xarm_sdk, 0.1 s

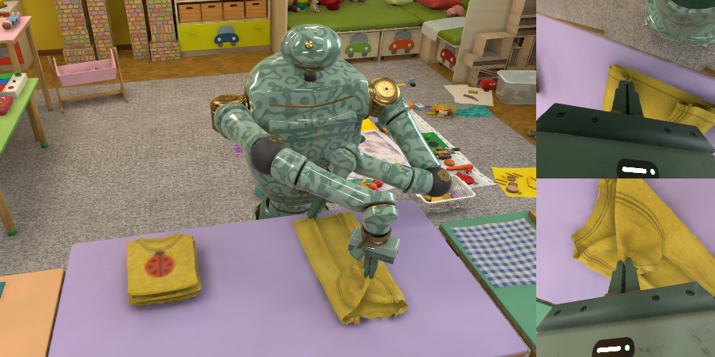R 617 22 808, -4 2 -100, -63 -77 1, 3. L 316 -31 776, 0 -45 -89, -1 89 -45, 2. Base. Camera 1423 -425 1683, -81 19 -55, 23 97 -1
right.set_servo_cartesian([616.6, 22.5, 808.4, 179.5, 2.7, -39.4])
right.set_gripper_position(23)
left.set_servo_cartesian([315.8, -31.2, 776.2, -153.2, -0.3, -179.4])
left.set_gripper_position(16)
base.move(0.0, 0.0, 0.0)

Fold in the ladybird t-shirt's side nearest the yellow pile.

right.set_servo_cartesian([616.0, 34.6, 790.1, 180.0, 1.2, -46.3])
right.set_gripper_position(3)
left.set_servo_cartesian([316.3, -25.6, 769.9, -149.7, 0.1, -179.4])
left.set_gripper_position(0)
